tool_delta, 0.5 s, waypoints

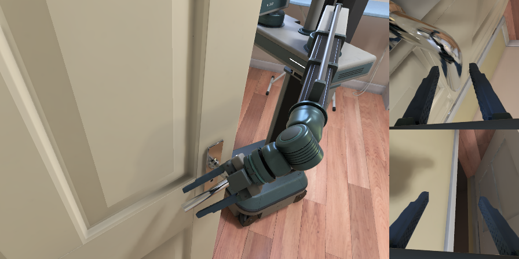R -41 530 951, -43 81 -39, 67 0 -74, 80. L 23 488 334, -77 63 -7, 52 56 -65, 48. Camera 1602, 3 65 76, 100 -4 0

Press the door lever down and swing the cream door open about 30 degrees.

R500500500500500500500 L517503408501465501500
